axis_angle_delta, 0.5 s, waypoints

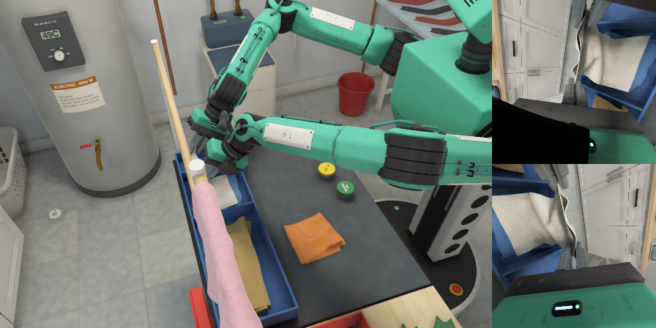R 775 -151 154, 63 15 -76, 77 1 64, 9. L 766 -42 161, 63 -18 -75, -76 0 -64, 3. Base. Camera 828 675 923, -17 -68 -71, -96 29 -5

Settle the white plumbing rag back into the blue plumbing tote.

right position: 1.5 -0.1 -0.9; rotation: -0.57 -0.27 -0.77 0.3; gripper: 0.5
left position: 1.6 0.1 -0.7; rotation: 0.07 1.00 0.03 0.1; gripper: 0.0
base: 0.0 0.0 0.0
